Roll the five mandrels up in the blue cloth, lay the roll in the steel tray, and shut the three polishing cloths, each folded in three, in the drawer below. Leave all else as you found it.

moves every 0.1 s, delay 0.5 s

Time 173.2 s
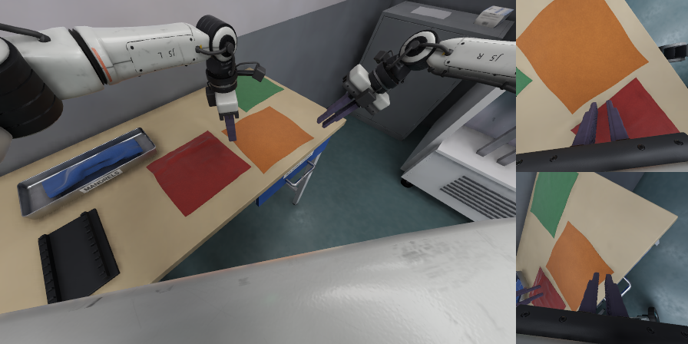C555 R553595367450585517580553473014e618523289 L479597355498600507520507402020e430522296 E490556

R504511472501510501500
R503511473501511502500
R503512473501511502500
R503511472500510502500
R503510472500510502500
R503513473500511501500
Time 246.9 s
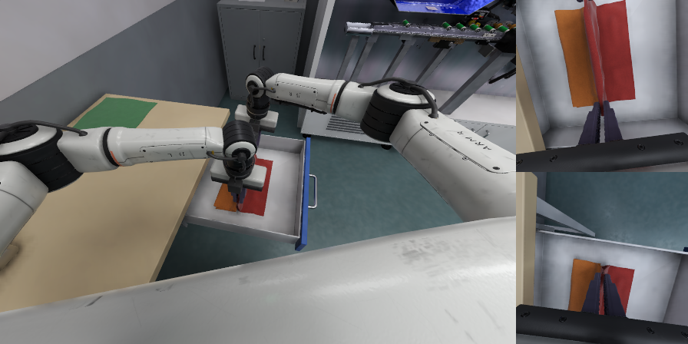C555 R496626363487599503597513480008e562547315 L486626311487599502597513480008e421548292 E490556

R512509498501500507500 L513508498502500506500
R511510498501500506495 L511509498502500506500
R509510498501500506500 L509511498501500506500
R508511498501500506500 L507511498501500506500
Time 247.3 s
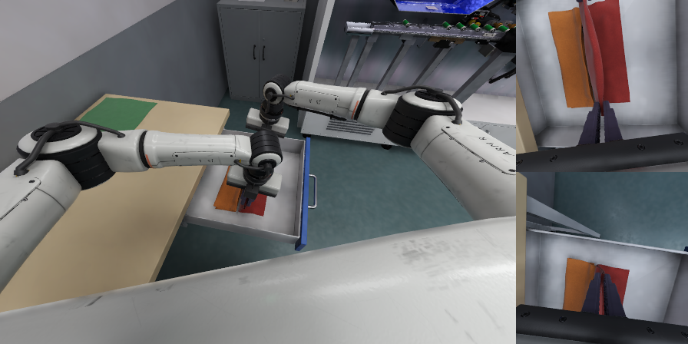C555 R502627362479598504596522480007e575549313 L491628310478597504595522480006e433549294 E490556

R506512499501500506500 L506511499501500506500
R504511499501500507500 L505511499502500506500
R503510499502500507500 L503511499502500506500
R502507500 L502507500501500504500
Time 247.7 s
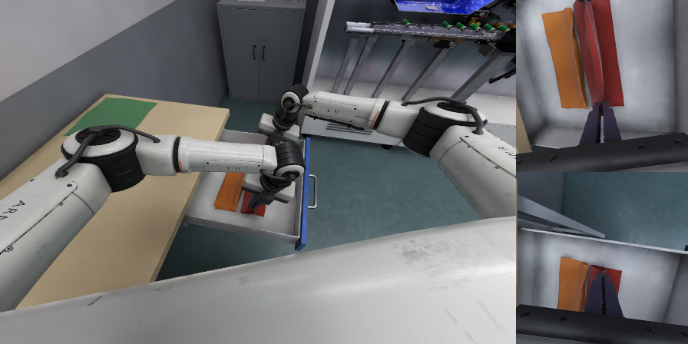C555 R507632361469595506593531481003e584553309 L496632309469595506593532481006e445551294 E490556

hold
R499500501500500501500
hold
R501500500
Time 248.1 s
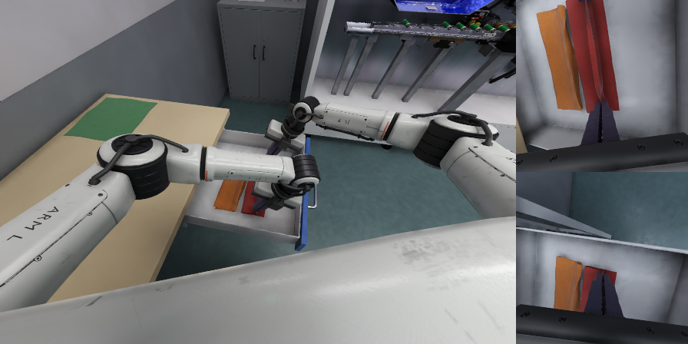C555 R509637360460591508589541482002e590557306 L498637308460591508589541482003e454554292 E490556

hold
hold
R500500500500500500514 L500500499500500500513
hold
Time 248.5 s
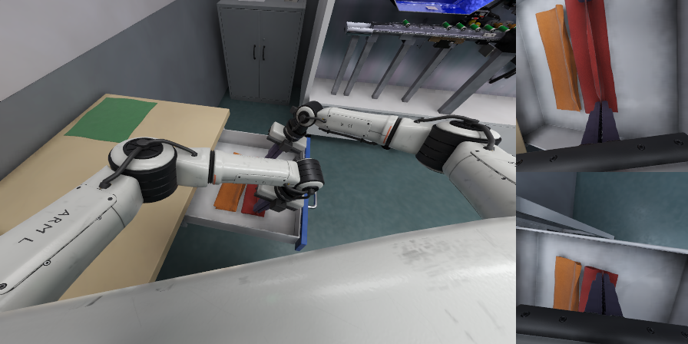C555 R509637360458591509589542482002e590557305 L499637308459591508589542482003e456554292 E490556

L500500499
R501500500500500499500
L501500500499500499500
R501500499499500497500 L502500500499501498500
R505501499498500493500 L505501499499500493500
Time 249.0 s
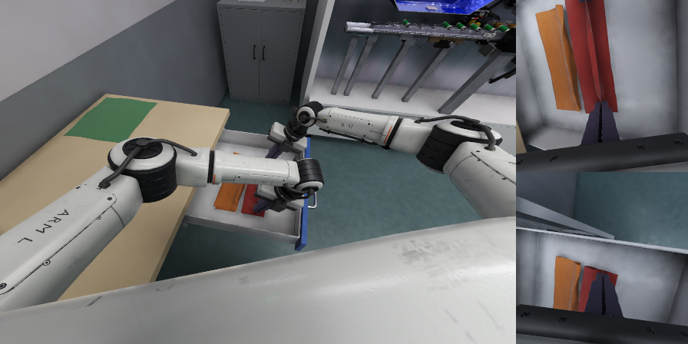C555 R509637360458591508589542482006e591557305 L499637308459591509589542482003e455554292 E490556

R509502499498500489500 L509501498498500489500
R511502498498500487500 L511501498497500487500
R512502498498500487500 L513502498497500486500
R515502498498501487500 L514502497498500487500
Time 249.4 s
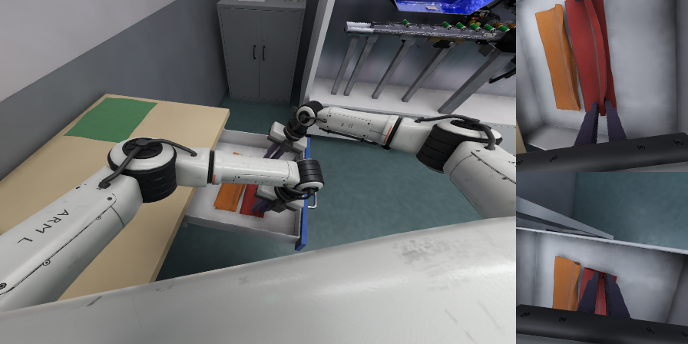C555 R510637360461592508590540482016e590557306 L499637308460591508589541481016e455554292 E490556

R516501497498500488500 L515501497498500489500
R516499497498500490500 L516500497498500491500
R515496497498500492500 L515497497498500492500
R512485497498500492500 L512486497498500492500
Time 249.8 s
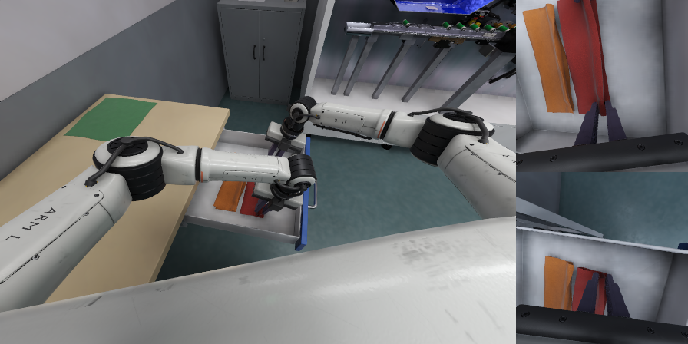C555 R514638359478597505595523481016e585554309 L504638307478597504595523480016e446555293 E490556

R509473498498500492500 L509473498499500492500
R504463499 L504463500499500495500
R500458499 L501457500
R497455500 L497455501
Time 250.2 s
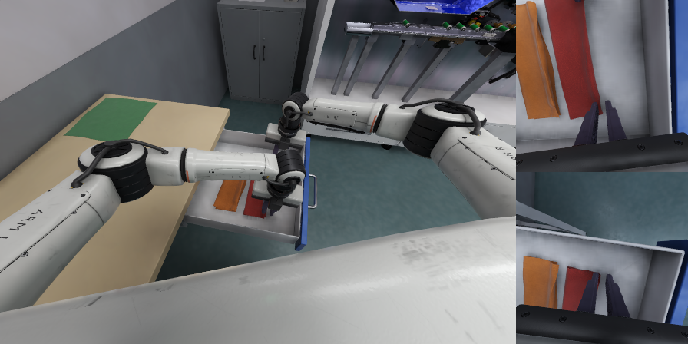C555 R520638358492600502598509480016e582551311 L510638306491600502597509480016e443556292 E490556

R492455501 L492456501
R485455500 L485456500
R481459499 L482458499
R488475500 L487475499
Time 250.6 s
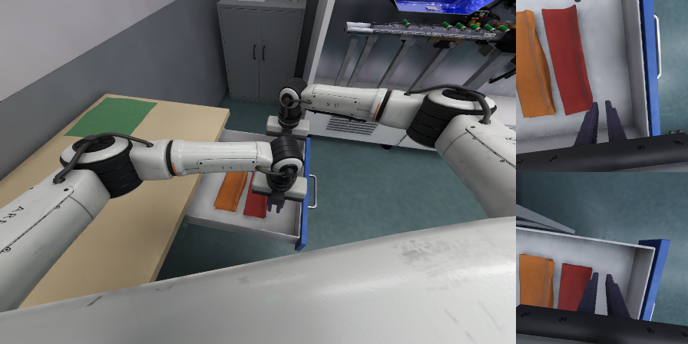C555 R523625358500600500598500480016e583543312 L513625305500600500598500480016e438550294 E490556

R496492500 L496493500
hold
hold
L485497506502497500540
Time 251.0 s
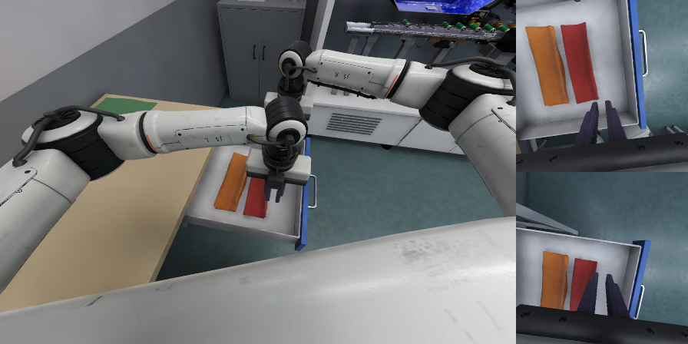C555 R519605358500600500598500480016e579535314 L508605305500600500598500480016e432541296 E490556

L471493513503495500540
L467492516503494500540
L467492516503494500540
R500500500 L467492516503494500540
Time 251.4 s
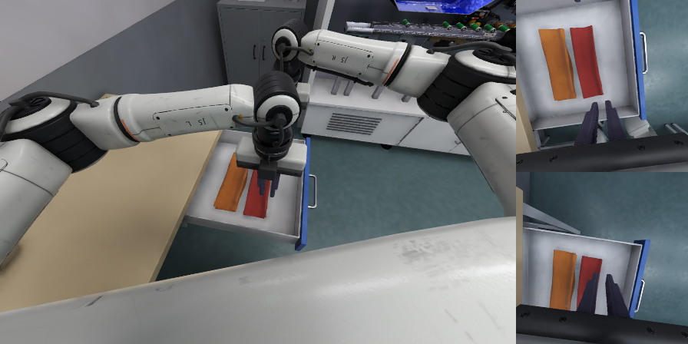C555 R517601358500600500598500480016e578534314 L506601305500600499598500480016e432540296 E490556

L467492515503494500527
L467492515503495500500
L467492516503494500500
L464496518504493501500
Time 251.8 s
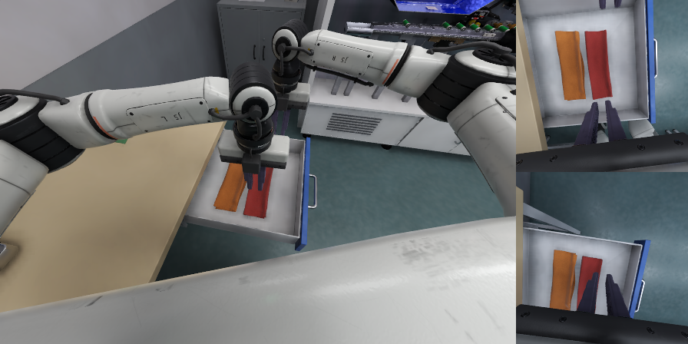C555 R517601358500600500598500480016e578534314 L493598312500600504599500488033e419538294 E490556

L461500521504492501500
L460502522504492501500
L460502522504492502500
L460501522504492502500
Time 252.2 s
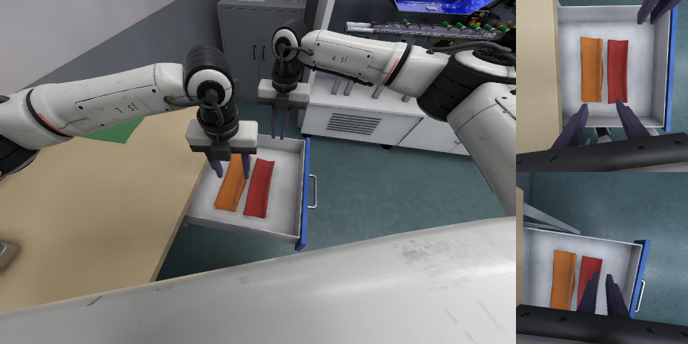C555 R517601358500600500598500480016e578534314 L478594319500600509600500497060e407536289 E490556

L460501522505492502500
L460501522505492502500
L460502521504492501500
L460502522504491501500
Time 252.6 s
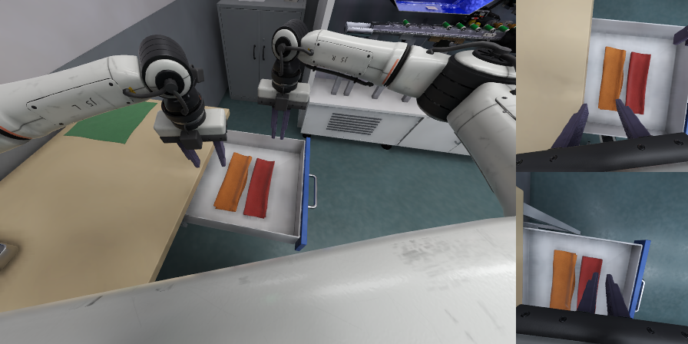C555 R517601358500600500598500480016e578534314 L463594327498599515600501508060e396535283 E490556

L460501522505492502500
L460501521505492502500
L460501521505492501500
L460501522505492501500
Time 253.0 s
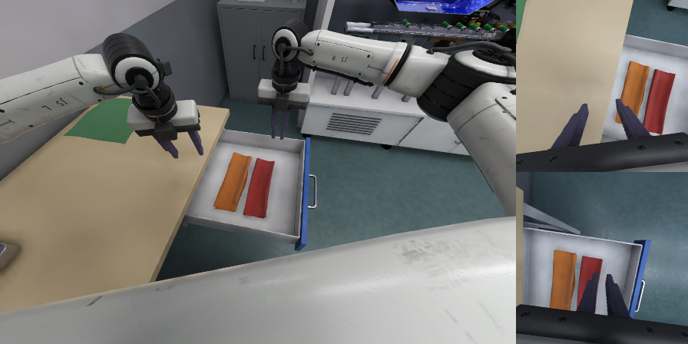C555 R517601358500600500598500480016e578534314 L445595337494598521598502520060e389535277 E490556

L460501522504492502500
L459501522504491502500
L460501522505492501500
L460501521505492501500
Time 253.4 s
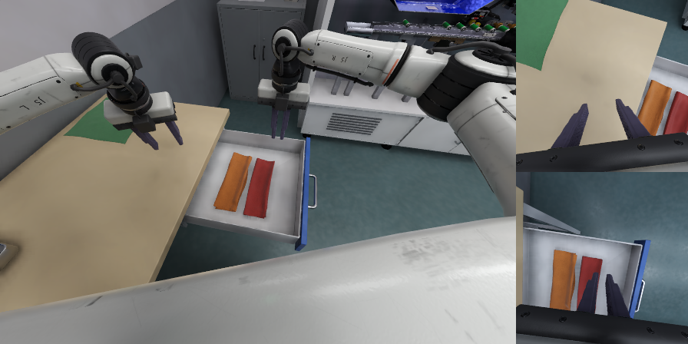C555 R517601358500600500598500480016e578534314 L425595348489596527594502534060e384536273 E490556

L460501521505492502500
L466505519504493502500
L471509515503495502500
L474510514502496502500
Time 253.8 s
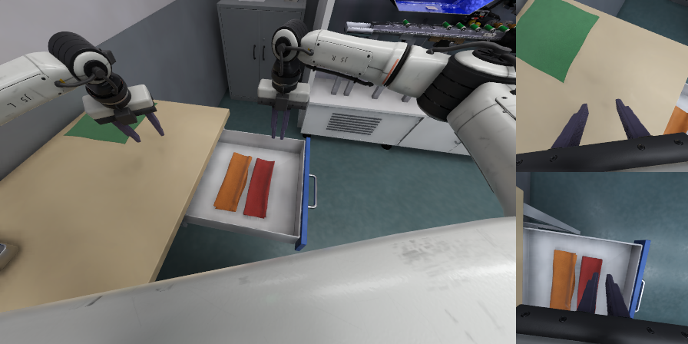C555 R517601358500600500598500480016e578534314 L409596357484594530589501545060e383536271 E490556

L474510514502496502500
L474510514503496502500
L474510514503496502500
L473510513502496501500
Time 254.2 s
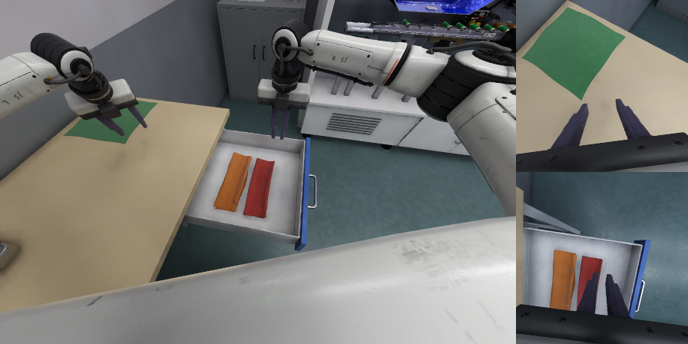C555 R517601358500600500598500480016e578534314 L393598366478592533584500554060e384538272 E490556

L475510512502496501500
L485506508
L496501503501499501500
hold
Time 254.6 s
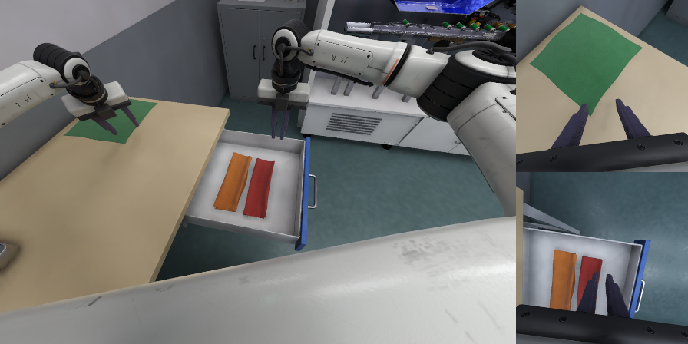C555 R517601358500600500598500480016e578534314 L381602372474590535580500559060e387540275 E490556

hold
L492505504
L485510507
L490511505
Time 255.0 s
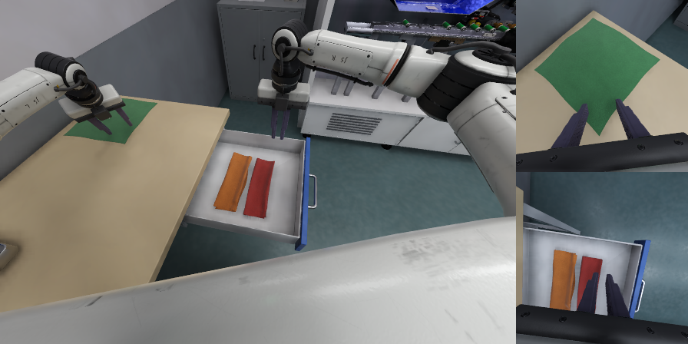C555 R517601358500600500598500480016e578534314 L373606376472589535578500563060e390541277 E490556

L497508501
L500504500
hold
hold
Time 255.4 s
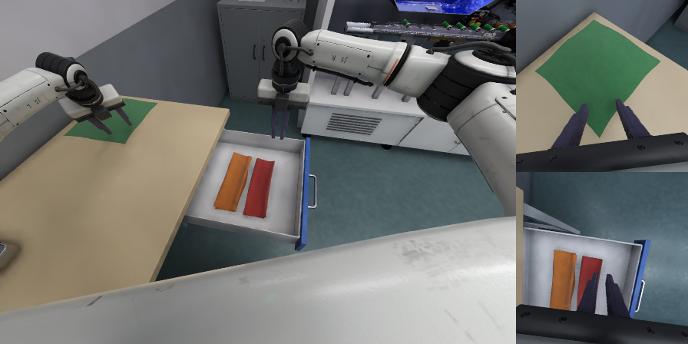C555 R517601358500600500598500480016e578534314 L370607377471589535577500563060e392542279 E490556

hold
L500501500
hold
L500501500
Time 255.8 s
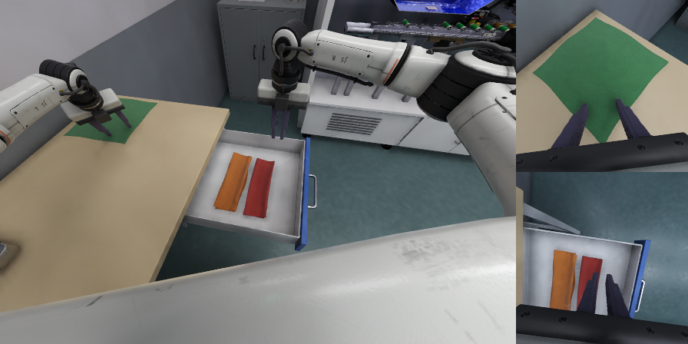C555 R517601358500600500598500480016e578534314 L369610378471589535577500563060e393543279 E490556

L500501500
L500502500
hold
L501501499
L503501497
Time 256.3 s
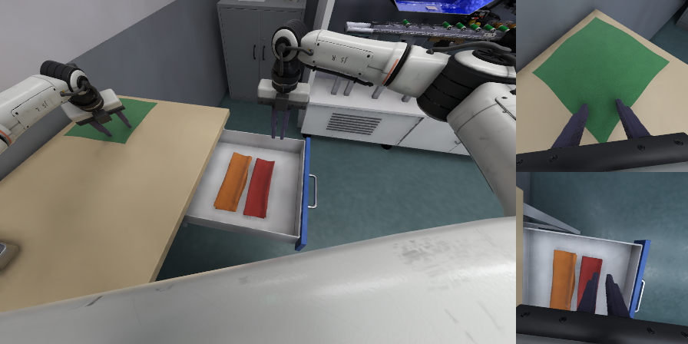C555 R517601358500600500598500480016e578534314 L369610378471589535577500563060e393543279 E490556

L504501495
L506502493
L507502490
L509502488
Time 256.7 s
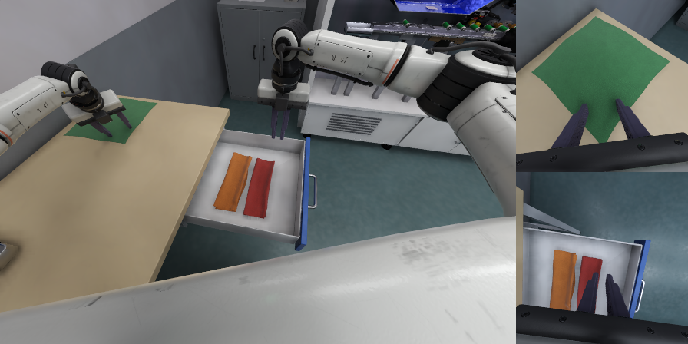C555 R517601358500600500598500480016e578534314 L369611378471589535577500563060e393543279 E490556

L511503486
L513503483
L515503482
L515504482
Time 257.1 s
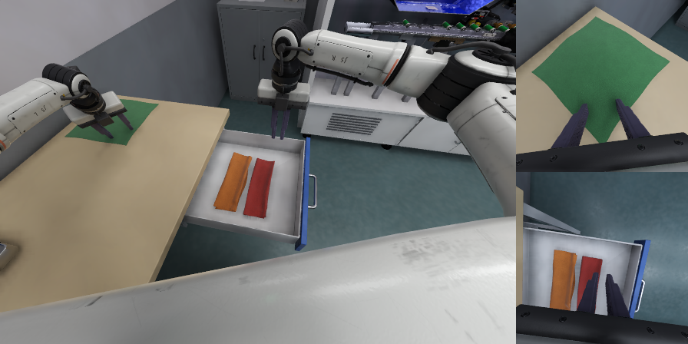C555 R517601358500600500598500480016e578534314 L372611374471589536577500563060e389543276 E490556

L514504482
L514504481
L515504481
L515505481
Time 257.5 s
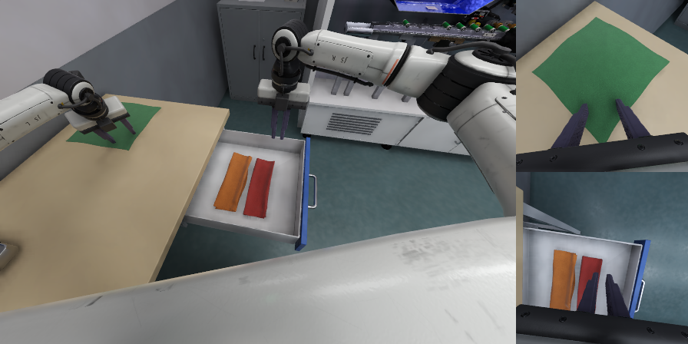C555 R517601358500600500598500480016e578534315 L378611367471589536577500563060e383543270 E490556

L515505481
L515505481
L511505485
hold
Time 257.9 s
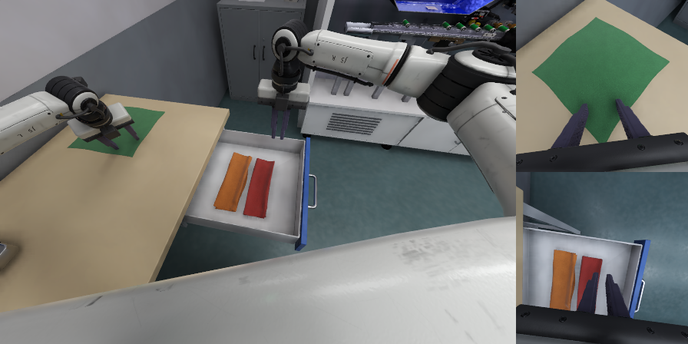C555 R517601358500600500598500480016e578534315 L383611361471588536577500563060e379543265 E490556

hold
hold
L502504496
L505504493
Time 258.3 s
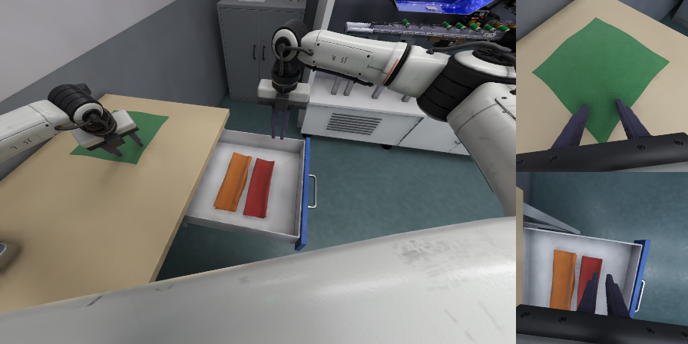C555 R517601358500600500598500480016e578534315 L389611353471588536577500563060e376544262 E490556

L509504489
L513504485
L515504481
L516504479
L518504478
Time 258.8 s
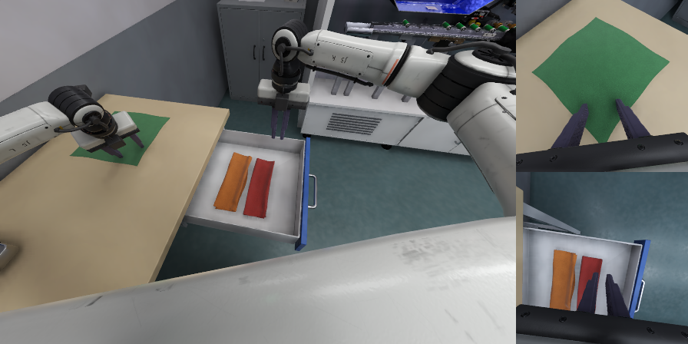C555 R517601358500600500598500480016e578534315 L390611352471589536577500563060e376543261 E490556

L519504477
L518504476
L518504477
L519504477
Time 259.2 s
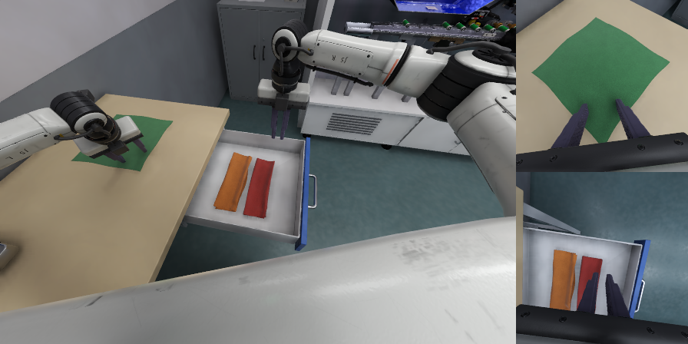C555 R517601358500600500598500480016e578534314 L395611346471588536577500563060e374544258 E490556

L519504477
L518505477
L518505477
L519504476
